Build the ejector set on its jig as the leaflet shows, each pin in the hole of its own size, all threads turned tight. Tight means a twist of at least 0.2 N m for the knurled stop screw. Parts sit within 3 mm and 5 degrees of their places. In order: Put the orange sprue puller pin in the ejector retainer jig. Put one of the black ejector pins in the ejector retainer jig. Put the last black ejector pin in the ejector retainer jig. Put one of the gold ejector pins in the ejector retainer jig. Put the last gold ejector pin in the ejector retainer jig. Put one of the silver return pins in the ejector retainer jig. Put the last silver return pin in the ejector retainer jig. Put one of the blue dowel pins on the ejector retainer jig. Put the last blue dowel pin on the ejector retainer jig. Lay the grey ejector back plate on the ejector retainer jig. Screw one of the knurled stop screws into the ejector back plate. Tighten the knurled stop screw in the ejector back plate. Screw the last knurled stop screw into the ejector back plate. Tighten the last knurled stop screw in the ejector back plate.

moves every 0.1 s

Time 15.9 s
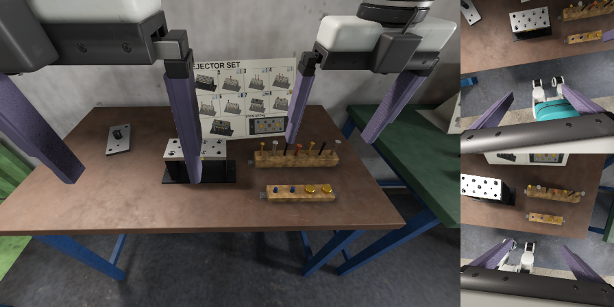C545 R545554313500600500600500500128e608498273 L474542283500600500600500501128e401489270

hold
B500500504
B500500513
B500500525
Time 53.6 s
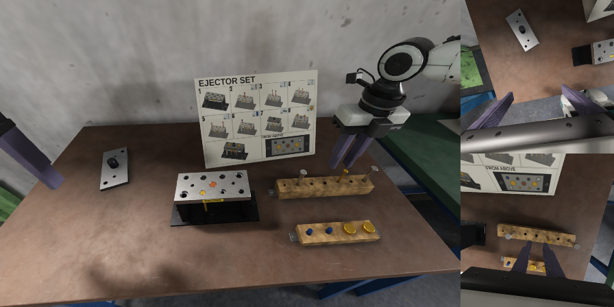C545 R577595334499600500600501507030e618514273 L407567297500600500600500501128e366527241

R529512506e508510495
R518517504e507515498
R509518503e504514501
R503516501
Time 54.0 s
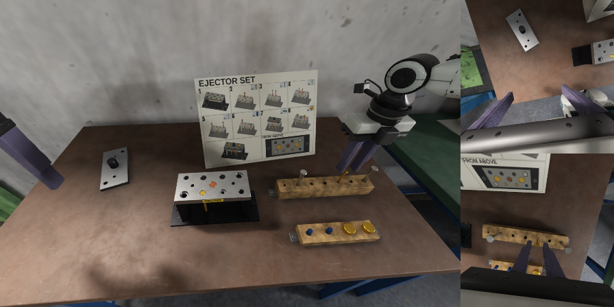C545 R584603335500600500600500507030e620519271 L407567297500600500600500501128e366527241

R500510500
hold
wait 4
R500500500500500500470
hold
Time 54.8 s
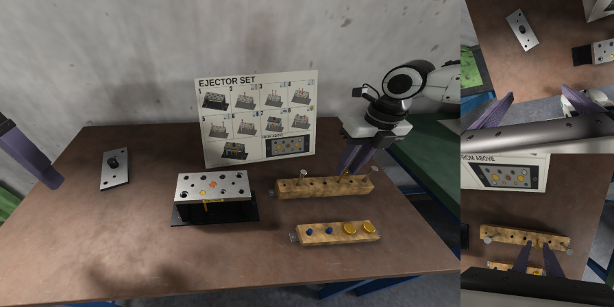C545 R584604335500600500600500507030e621520272 L407568297500600500600500501128e366527241

hold
hold
hold
hold
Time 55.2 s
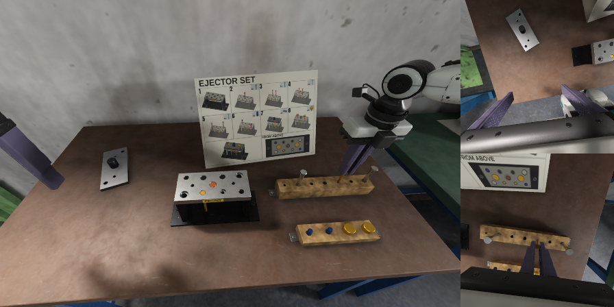C545 R584604335500600500600500507010e621520272 L407568297500600500600500501128e366527241

R500493500
R500480500
R500466500
R499456500
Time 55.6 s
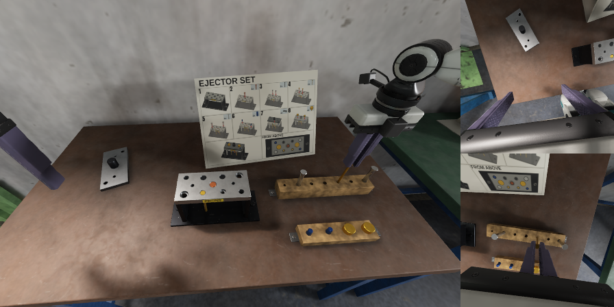C545 R584593335500600500600500507010e621518270 L407568297500600500600500501128e366527241

R495451499e495481497
R489452497e492479499
R478458494
R465469492
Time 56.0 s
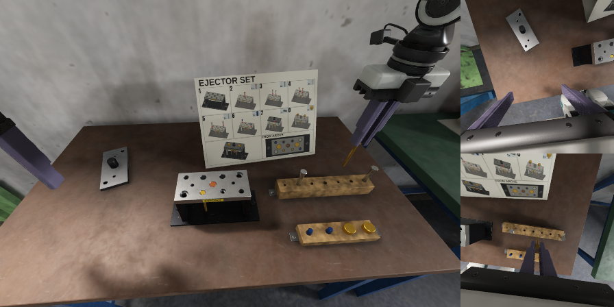C545 R577573333500600500600500507010e618510270 L407567297500600500600500501128e366527241

R456481489
R452492488e482487512
R451498488e480487513
R450500488e479489514
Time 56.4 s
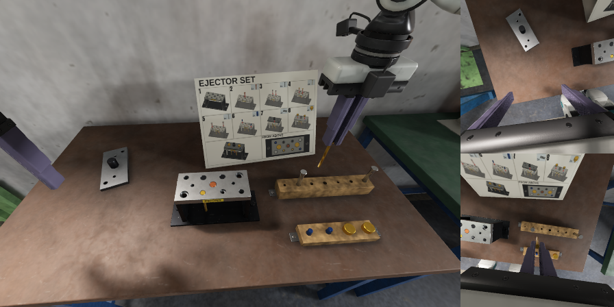C545 R556570328501600500600499507010e610504275 L407567297500600500600500501128e366527241

R450500488e477490514
R450500487e474491514
R450500487e472491514
R450500488e469491514
